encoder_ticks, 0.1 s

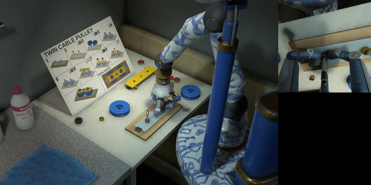R joints -37 11 -4 136 2 33 -48, 315 166 18, -1 0 -100, 19 98 0, 19, tips 0 -18 131, 15 8 131, -14 8 131. Torso joints 519. Base. Camera -831 706 1130, 73 -28 -63, -35 -94 0
1625,2175,1997,3599,2067,2423,1505,19,0,-18,131,15,8,131,-14,8,131,519,0,0,2048

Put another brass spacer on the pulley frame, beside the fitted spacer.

1624,2153,1997,3591,2063,2452,1509,26,0,-24,132,20,11,131,-19,12,131,519,0,0,2048
